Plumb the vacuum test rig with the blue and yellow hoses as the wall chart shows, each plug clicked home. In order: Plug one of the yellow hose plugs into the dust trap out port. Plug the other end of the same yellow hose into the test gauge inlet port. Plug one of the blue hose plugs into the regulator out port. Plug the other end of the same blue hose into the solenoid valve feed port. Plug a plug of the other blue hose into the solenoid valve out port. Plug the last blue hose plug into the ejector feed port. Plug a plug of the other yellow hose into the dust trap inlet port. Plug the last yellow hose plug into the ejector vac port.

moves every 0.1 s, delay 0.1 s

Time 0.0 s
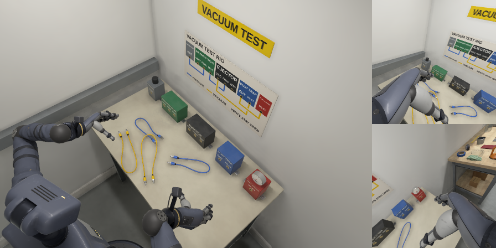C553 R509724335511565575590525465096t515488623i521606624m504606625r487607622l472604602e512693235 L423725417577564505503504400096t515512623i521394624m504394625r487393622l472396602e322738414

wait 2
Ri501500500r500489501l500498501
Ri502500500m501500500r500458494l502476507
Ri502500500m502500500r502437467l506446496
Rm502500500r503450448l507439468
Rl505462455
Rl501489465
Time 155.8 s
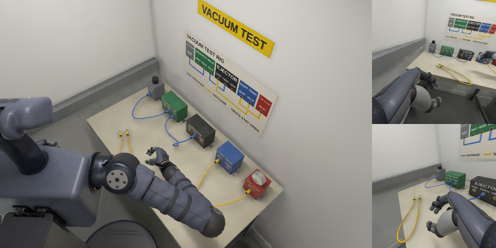C553 R455780411430568523521489597026t515526624i524568625m506567625r490540566l478539560e521718314 L340780415571567480462513408026t515474624i524433625m506433625r490460566l478461560e309758327

R485501518491514494500e487529511
R483502521491514494500
R481502524492515493500
R480502526492515493500
R479502526492515494500
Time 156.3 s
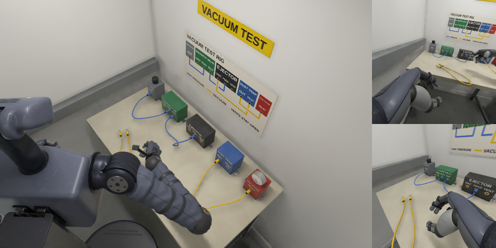C553 R447782423445579528545500589026t515526624i524568625m506567625r490540566l478539560e512735321 L340780415571567480462513408026t515474624i524433625m506433625r490460566l478461560e309758327

R478503527493515494500
R478504527494516494500
R478504527494516494500e447532536
R478504527495516495500e448524538
R479504527496517495500e448518537
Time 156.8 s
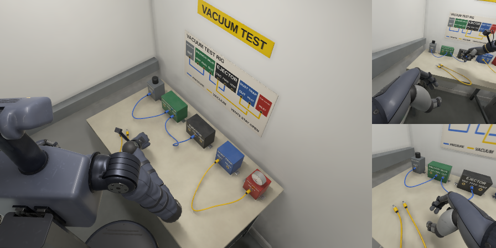C553 R435784438462587531569504572026t515526624i524568625m506567625r490540566l478539560e485758338 L340780415571567480462513408026t515474624i524433625m506433625r490460566l478461560e309758327

R478506527496517495500e453511539
R478506527497517495500e464502544
R479507526498517495500e468497544
R480508526498517495500e462495538
R482509523499517495500e458494531
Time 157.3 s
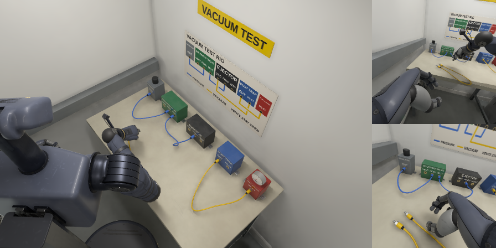C553 R425787452481592535589500546026t515526624i524568625m506567625r490540566l478539560e462762360 L340780415571567480462513408026t515474624i524433625m506433625r490460566l478461560e309758327

R483509519500517496500e461492527
R485510515500517496500e468490527
R489510512500516496500e476488525
R495506507501509497500
hold
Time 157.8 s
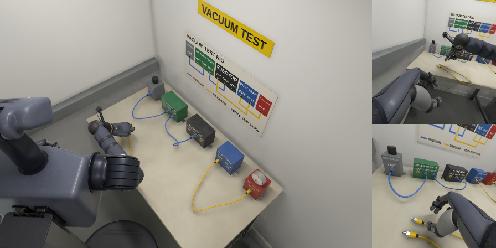C553 R418792461499593538598494519026t515526624i524568625m506567625r490540566l478539560e444758375 L339780415571567480462513408026t515474624i524433625m506433625r490460566l478461560e309758327

R501500499500500501500
hold
hold
hold
hold
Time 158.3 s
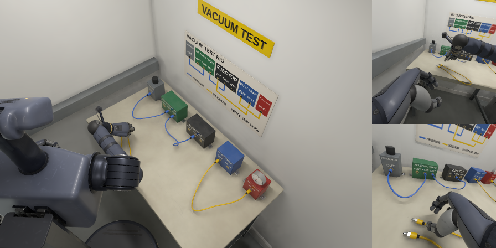C553 R418793462500592538598493517026t515526624i524568625m506567625r490540566l478539560e443757376 L340780415571567480462513408026t515474624i524433625m506433625r490460566l478461560e309758327

hold
R500501501499500500500
R499509507494499499500e499493514
R498518513488498499500e498486526
R499523515485497500500e496482529
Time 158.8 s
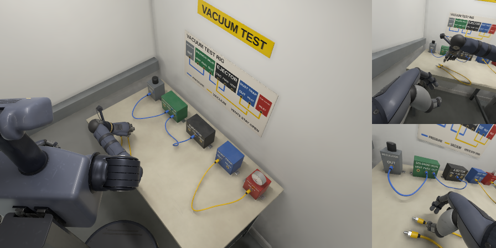C553 R417795463500595532598493518026t515526624i524568625m506567625r490540566l478539560e443756379 L340780415571567480462513409026t515474624i524433625m506433625r490460566l478461560e309758327

R499523513485497500500e494481527
R499519508485497500500e493481525
R499515504486497500500e493482522
R500512502491498501500e496488514
R500510501e499495507
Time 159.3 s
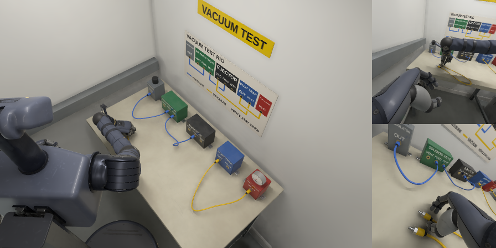C553 R417806468500600506597499524026t515526624i524568625m506567625r490540566l478539560e439746393 L340780415571567480462513408026t515474624i524433625m506433625r490460566l478461560e309758327

R500508500e501498503
R501505500e501498503
R500502500e501499502
Rt500501500i500501500
Rt500507499i500498500m500498500r500500499l501500498
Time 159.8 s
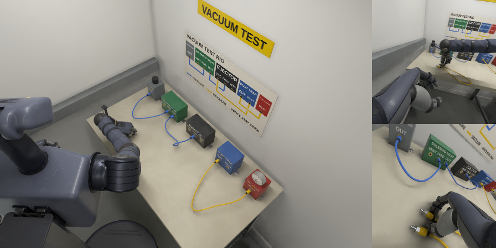C553 R417809468499600505597500525026t515526624i524568625m506567625r490540566l478539560e439744395 L340780415571567480462513408026t515474624i524433625m506433625r490460566l478461560e309758327

Rt501512497i499495499m500495499r500500497l501500497
Rt502517495i499491498m500492497
Rt502518494i499490498m500491497r500500497l501500497
Ri499492498m499493498r500500497
Rt501513495i499491497m499493498l501500497
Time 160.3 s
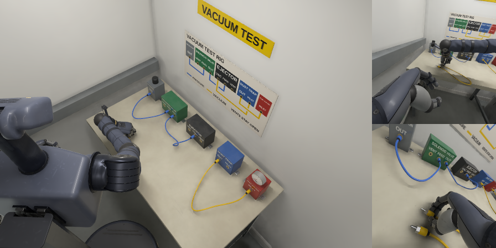C553 R417809468499600505597500525008t516539621i523563624m506561623r490540562l479539556e439744395 L340780415571567480462513408026t515474624i524433625m506433625r490460566l478461560e309758327

Rt501514495i499490497m499492498r500500497
Rl500500498
Ri499490497m500492497r500501497l500500498
Rt502516494i499489497m500492497l500501498
hold
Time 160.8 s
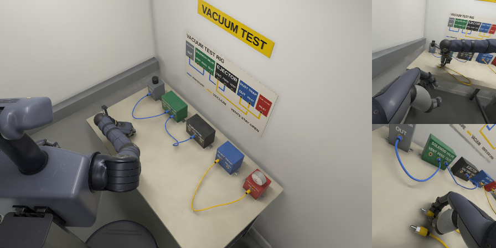C553 R417809468499600505597500525008t516539622i523562624m506560624r491540559l479539553e439744395 L340780415571567480462513408026t515474624i524433625m506433625r490460566l478461560e309758327

Ri498490497
R500500500t501509497i499494498m500496498r499500501l500500501
Rt500496501i499501500m500504500r500500504l500500503
Rt499487502i500506500m500509501r500500508l500499507e502498503
Rt499486502i500507500m500509501
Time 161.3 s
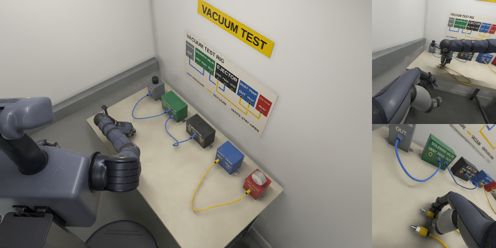C553 R417809467499600505597500525011t516536623i523563625m506562624r490540560l479540554e440744395 L340780415571567480462513408026t515474624i524433625m506433625r490460566l478461560e309758327

Rt499489501
Rt500495501i500502501m501504501r500500502
R501500500t500506500i500497500m500498501l500500501
Rt500506500i500496500m500497501
Rt500506500i500495500m500496500
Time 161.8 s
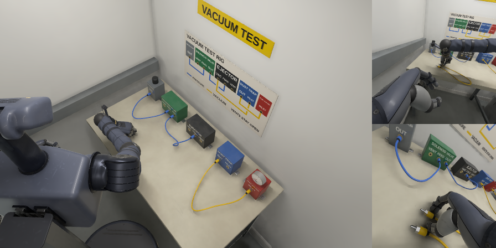C553 R417809468499600505597500525026t515527624i523568625m506568625r490540566l479539560e440743396 L340780415571567480462513408026t515474624i524433625m506433625r490460566l478461560e309758327

Rt500504500i500496500m500495500
Rt500504500i500496500m500495500
Rt500504500i500495500m500496500
Rt500504500m500495500
Rt500504500i500495500m500496500
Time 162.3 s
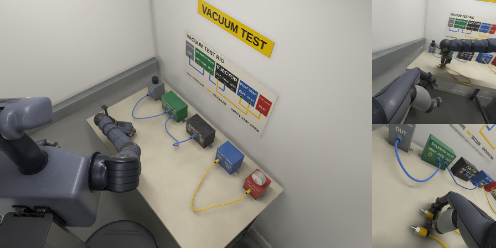C553 R417809468499600505597500525013t515534624i524561625m506561625r490540566l479539560e440744396 L340780415571567480462513408026t515474624i524433625m506433625r490460566l478461560e309758327

Rt500499500i500501500m500496500
hold
Rt501510497i499494498m500497498r500500499l500500499
Rt502521493i499489497m500494497r500500497l501500497
Rt503526490i498486496m499490495
